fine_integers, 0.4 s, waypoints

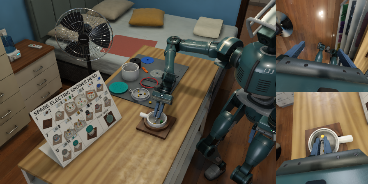R 530 -247 870, 62 32 -72, 44 -90 -2, 12. L 436 276 1037, 1 0 -100, 22 -98 0, 110. Base. Camera 1212 490 1802, -47 -63 -61, -80 60 0
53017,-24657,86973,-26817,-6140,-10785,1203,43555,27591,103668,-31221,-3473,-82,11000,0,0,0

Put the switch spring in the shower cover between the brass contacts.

53033,-24740,85863,-26822,-6134,-10781,0,43572,27572,103637,-31220,-3474,-80,11000,-2,3,0
